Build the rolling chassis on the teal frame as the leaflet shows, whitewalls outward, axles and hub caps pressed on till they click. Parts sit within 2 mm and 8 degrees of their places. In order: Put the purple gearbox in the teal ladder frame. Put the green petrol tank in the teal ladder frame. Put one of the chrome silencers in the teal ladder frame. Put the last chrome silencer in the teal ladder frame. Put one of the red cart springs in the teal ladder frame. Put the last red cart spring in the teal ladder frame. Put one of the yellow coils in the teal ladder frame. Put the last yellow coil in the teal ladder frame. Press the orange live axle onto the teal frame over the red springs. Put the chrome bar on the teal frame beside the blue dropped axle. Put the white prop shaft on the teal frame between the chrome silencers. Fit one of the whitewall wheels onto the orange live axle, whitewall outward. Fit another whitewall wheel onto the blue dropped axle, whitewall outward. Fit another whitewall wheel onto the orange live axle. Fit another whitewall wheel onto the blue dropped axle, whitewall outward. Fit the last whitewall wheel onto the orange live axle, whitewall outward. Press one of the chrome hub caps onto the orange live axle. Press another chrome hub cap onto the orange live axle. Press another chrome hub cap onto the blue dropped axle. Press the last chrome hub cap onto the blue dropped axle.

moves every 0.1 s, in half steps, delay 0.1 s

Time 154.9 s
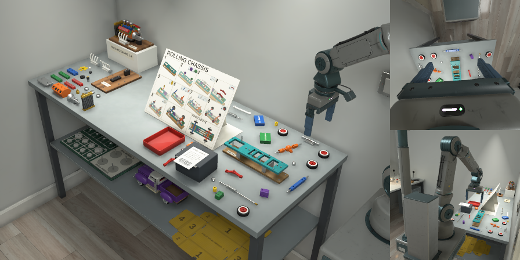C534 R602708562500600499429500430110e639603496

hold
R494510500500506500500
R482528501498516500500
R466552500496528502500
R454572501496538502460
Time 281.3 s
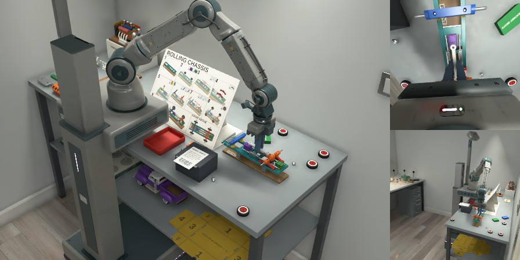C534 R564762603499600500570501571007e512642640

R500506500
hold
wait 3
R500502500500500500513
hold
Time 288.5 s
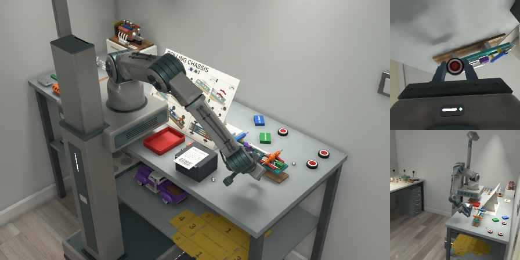C534 R561765579536568564432473568042e482665574

hold
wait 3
R502500502500498500500
R506498506
R508500508
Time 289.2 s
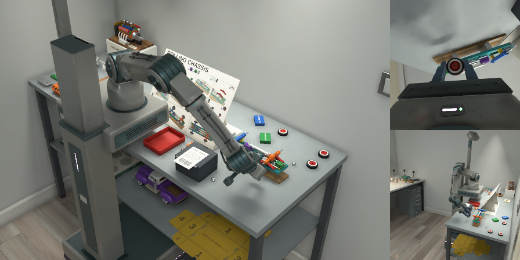C534 R561766579535568564431473567042e483665574

R508500508
R508500508
R509500511
R513500513
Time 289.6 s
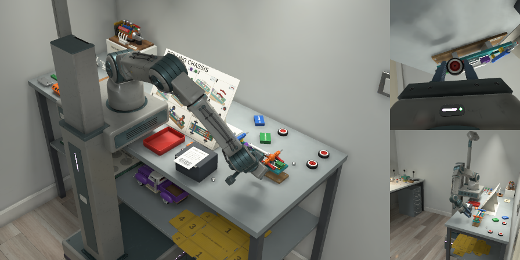C534 R562766581535568564431472567042e484665575

R515502517
R513502515
R513502513
R510502509
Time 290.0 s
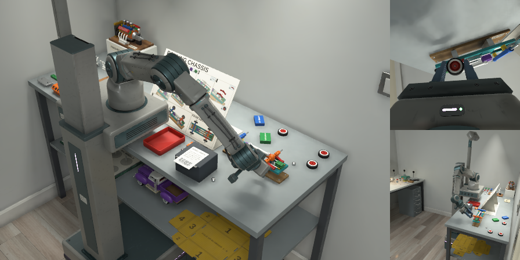C534 R565766583535568564431472567042e485665576

hold
hold
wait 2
R502502502500500500513
hold
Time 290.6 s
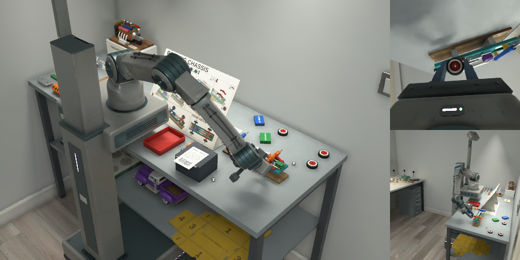C534 R566766584535568564431472567042e486666576

hold
hold
hold
hold
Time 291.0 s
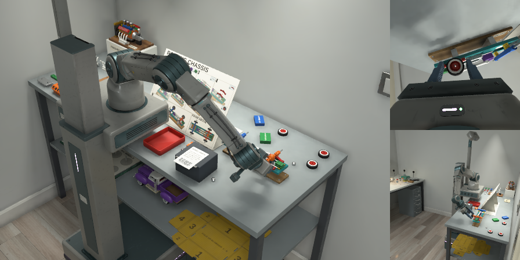C534 R566766585535568564431472567055e486666576

R491486485
R489468475500502502500
R511450483507510514500
R544440505514520527516
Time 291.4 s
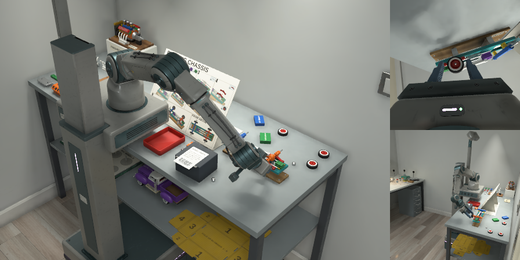C534 R565761581535568564432471568055e485663577

R575438526520530539500
R590438541523536547500
R591446555525538554500
R583456563525540556500
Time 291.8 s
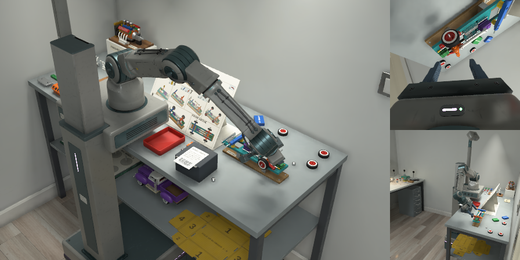C534 R580749587529569567461444574071e499664588

R568470570525542558500
R558480575525544560500
R550488579523542559500
R541494583521542559500
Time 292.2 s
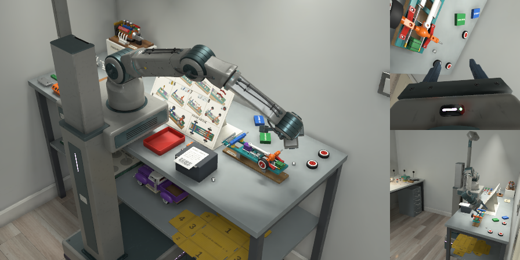C534 R594743602520568571511426567071e510669599

R537500584519542559500
R533504586517540561500
R529512588514540563500
R523520591512540563500
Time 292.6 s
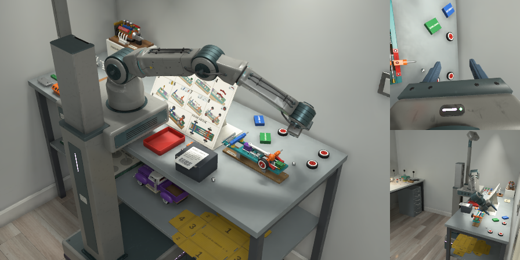C534 R602743620512566574560436548071e518674609

R510538597513540561500
R498554600513538561500
R484570597511536557500
R477576591507530550500
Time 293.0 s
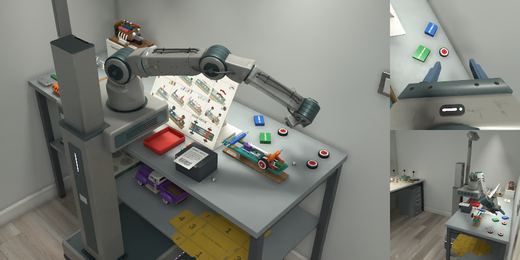C534 R603752641504564577592468522071e523678619

R475570579504526542500
R478558565502520534500
R485542545503514524500
R490528529501510516500
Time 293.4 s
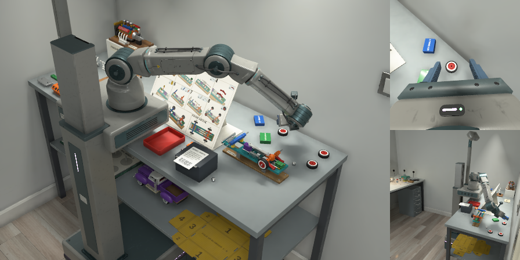C534 R598766656499562578600496505071e526680625

R495514514
R498504504500500502500
hold
R500500500
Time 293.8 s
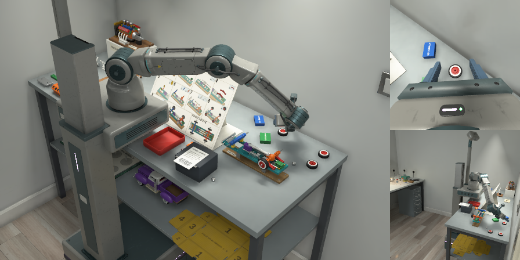C534 R597769659498562579600501502071e526681626

hold
hold
hold
R498514502
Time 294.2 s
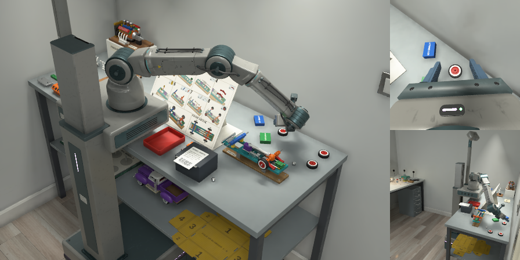C534 R597769659498562579600501502071e526681626

R496532502
R496542504500502502500
R498542502
R498534502
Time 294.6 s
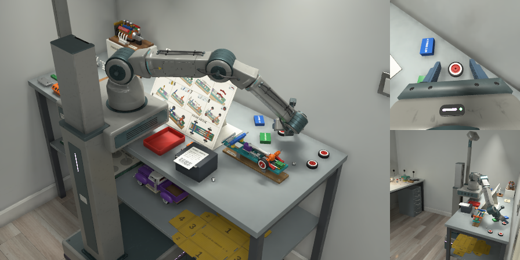C534 R596776660498562579600502501071e527686626

R498526500
R500514500
hold
hold
